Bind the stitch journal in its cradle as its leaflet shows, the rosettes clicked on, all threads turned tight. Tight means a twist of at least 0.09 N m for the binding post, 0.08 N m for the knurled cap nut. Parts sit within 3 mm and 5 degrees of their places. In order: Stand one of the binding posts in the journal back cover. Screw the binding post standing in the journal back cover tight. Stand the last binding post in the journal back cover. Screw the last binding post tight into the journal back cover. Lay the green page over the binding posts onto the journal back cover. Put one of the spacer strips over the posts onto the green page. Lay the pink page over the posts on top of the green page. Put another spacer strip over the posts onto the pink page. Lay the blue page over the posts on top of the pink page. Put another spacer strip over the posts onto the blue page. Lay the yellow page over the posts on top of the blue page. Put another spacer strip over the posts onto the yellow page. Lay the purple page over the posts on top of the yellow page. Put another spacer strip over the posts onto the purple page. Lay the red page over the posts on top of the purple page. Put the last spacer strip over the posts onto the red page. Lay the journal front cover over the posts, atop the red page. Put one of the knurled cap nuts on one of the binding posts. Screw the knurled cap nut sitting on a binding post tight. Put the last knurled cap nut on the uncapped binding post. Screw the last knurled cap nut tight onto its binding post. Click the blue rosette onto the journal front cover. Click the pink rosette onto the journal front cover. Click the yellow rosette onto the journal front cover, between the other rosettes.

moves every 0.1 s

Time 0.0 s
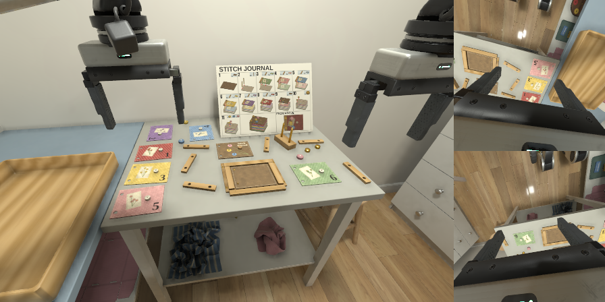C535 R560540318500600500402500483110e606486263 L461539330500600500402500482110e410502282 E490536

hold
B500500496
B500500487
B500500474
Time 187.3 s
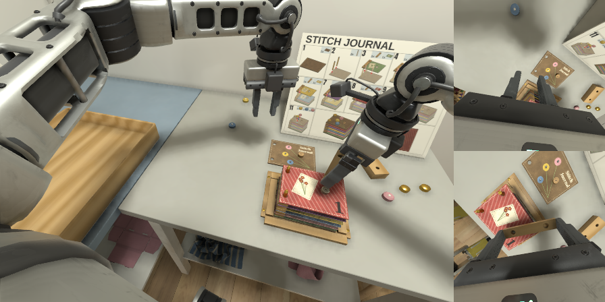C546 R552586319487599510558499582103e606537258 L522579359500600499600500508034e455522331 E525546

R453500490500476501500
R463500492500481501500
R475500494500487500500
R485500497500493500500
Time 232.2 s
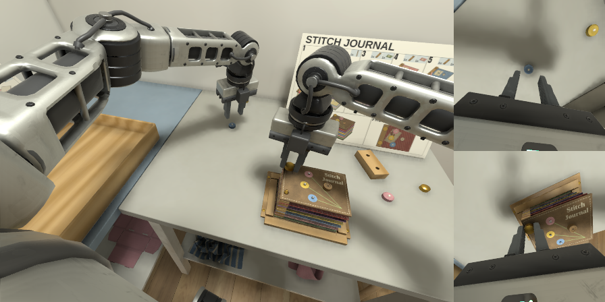C546 R533590323500600499585500447020e586539274 L503600387493598516590499544038e453531332 E525546

R500500500500556500500
R500500500500557500500e498506501
R500500500500556499500
R500500500500554500500
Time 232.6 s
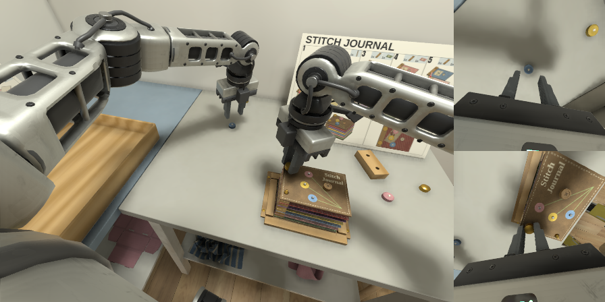C546 R533590323500600500519500402020e586541274 L503600387493598516590499544038e453531332 E525546

R500500500500546500500
R500500500500535500500
R500500500500520500500
hold
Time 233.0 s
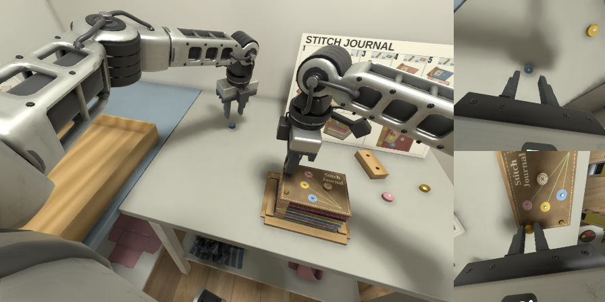C546 R533590323500600500477500403019e586542274 L503600387493598516590499544038e453531332 E525546

R500500500500502500500
hold
hold
R500500500500500500510
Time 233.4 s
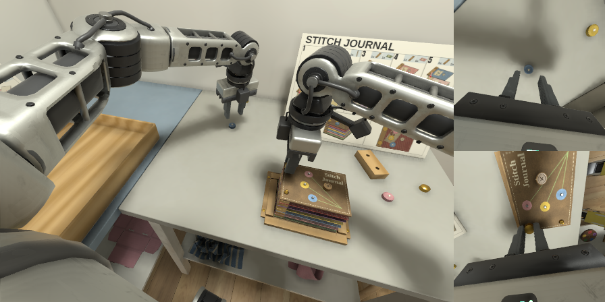C546 R533590323500600500477500403024e586542274 L503600387493598516590499544038e453531332 E525546

hold
hold
hold
R500492500
R502483500500498500500
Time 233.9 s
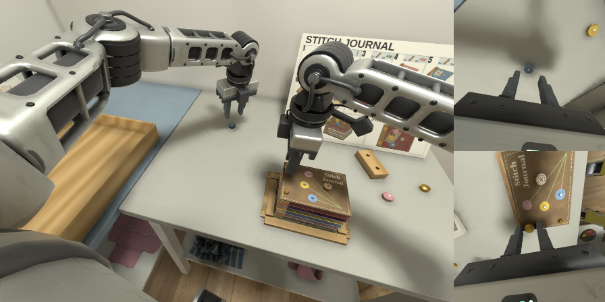C546 R533588323500600500477500403029e586541274 L503600387493598516590499544038e453532332 E525546

R513473500500491500500
R527469500500482500500
R544482500500469500500
R557500500500460500505
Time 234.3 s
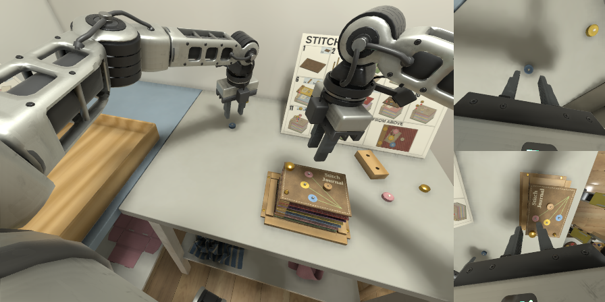C546 R548579323500600500512500401029e593536271 L503600387493598516590499544038e453532332 E525546

R563510500500456500500
R563511500500455499500
R563510499500455499500
R563510500500455500500
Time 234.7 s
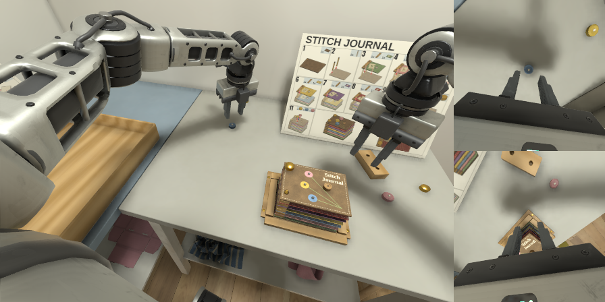C546 R575584323500600500570500429034e605537259 L503600387493598516590499544038e453531332 E525546

R564510500500454500500
R564510500500454499500
R563510500500455499500
R562510500500455500500
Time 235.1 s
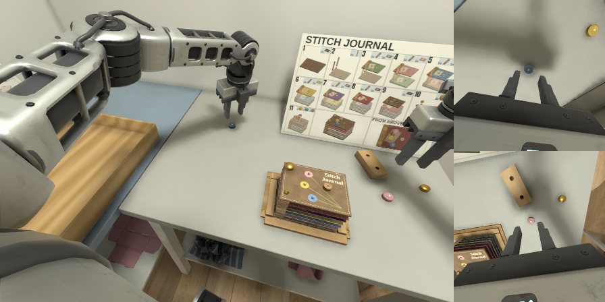C546 R603588323500600500599500488034e610538252 L503600387493598516590499544038e453531332 E525546

R561510500501455500500
R557511500501458500500
R542518500500470499500
R524525501500482499500
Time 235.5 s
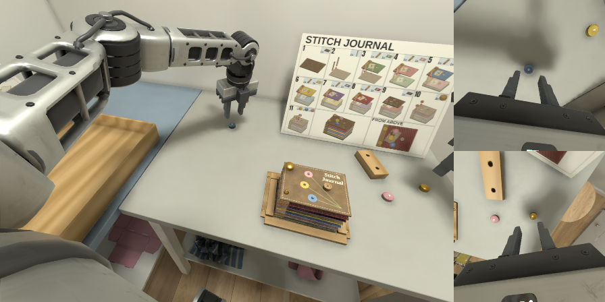C546 R624595323500600500592500539034e611539252 L503600387493598516590499544038e453531332 E525546

R510523501500491500500
R503515501
R500507500
hold
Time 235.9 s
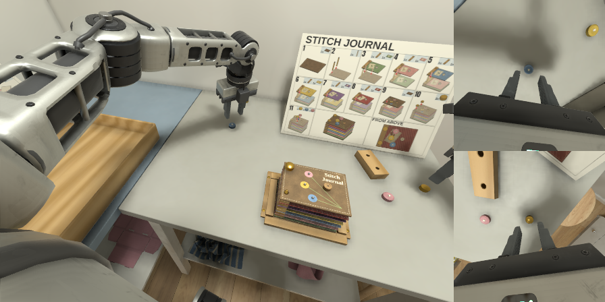C546 R626600323499600500590501544034e610542253 L503600387493598516590499544038e453531332 E525546

R500500500
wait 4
R500505500
R500512500
R500520500
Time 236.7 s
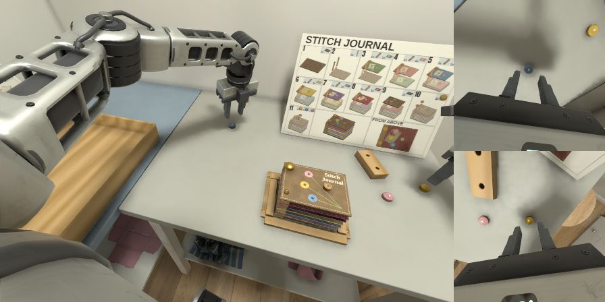C546 R626603323500600500590500543034e609543253 L503600387493598516590499544038e453531332 E525546

R500523501
R499520501500499499500
R499515500
R500510500501500500500
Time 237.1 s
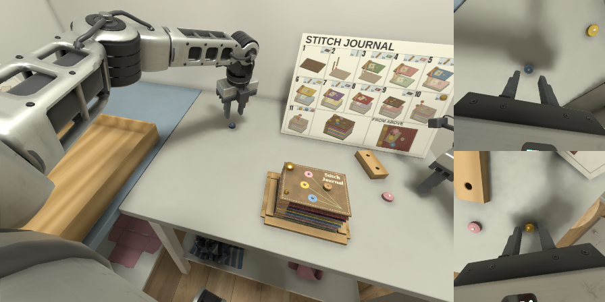C546 R625611323500600500590500544034e608547253 L503600387493598516590499544038e453531332 E525546

R501506500
R500503500
hold
hold
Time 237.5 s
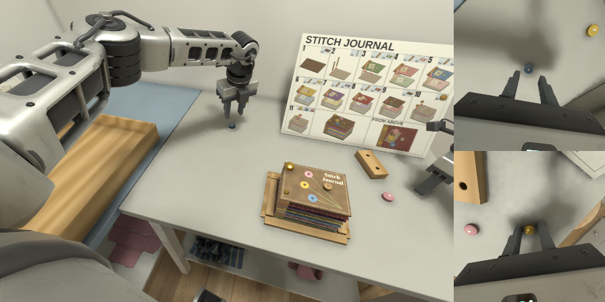C546 R626613323500600501590500544034e608548253 L503600387493598516590499544038e453531332 E525546

R500500500500500500480
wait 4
R500500500500500500490
hold
hold
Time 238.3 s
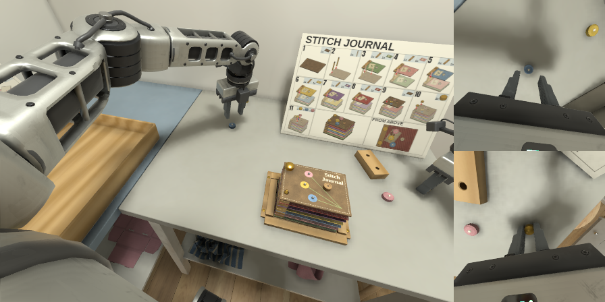C546 R626613323500600501590500544019e608548253 L503600387493598516590499544038e453531332 E525546

R500492500
R498483500500499500500
R492469499500492500500
R483460498500482500500
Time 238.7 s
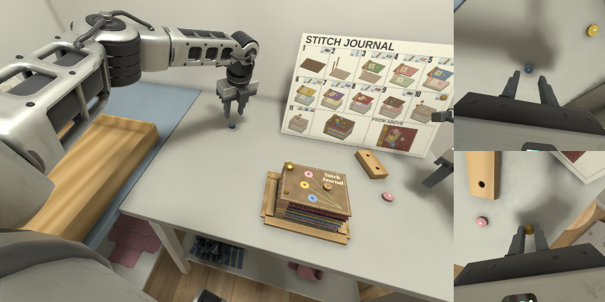C546 R623603323500600501586499551019e610544252 L503600387493598516590500544038e453532332 E525546

R469459496499469500500
R456464495499457500500
R451467494499451500500
R450469494499450501500
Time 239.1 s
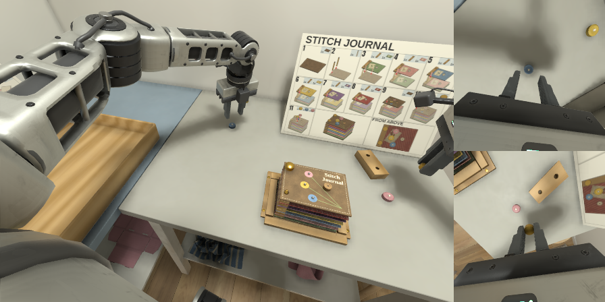C546 R605588320501600501538499593019e613538249 L503600387493598516590500544038e453532332 E525546

R450472494499450501500
R449475494500450501500
R449479494500450501500
R450485494499450500500
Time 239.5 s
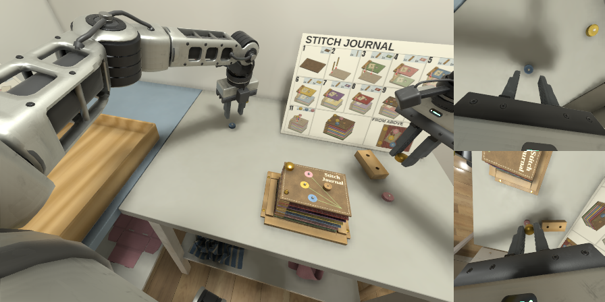C546 R583578318500600501464499593019e611534251 L503600387493598516590500544038e453532332 E525546

R450494494499450500500
R450501494500450500500
R450507494500451501500
R450510494499451501500
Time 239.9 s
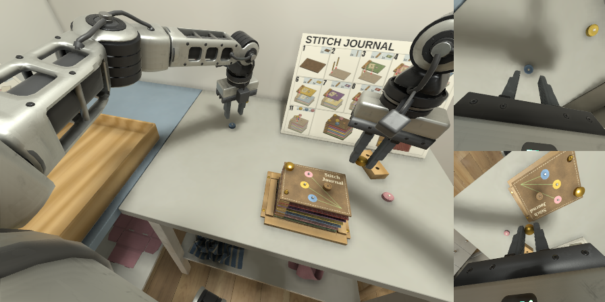C546 R561578315500600500410500544019e606534258 L503600387493598516590500544038e453531332 E525546

R450512494499450500500
R451512494500450500500
R452513494500452500500
R455513495500455501500
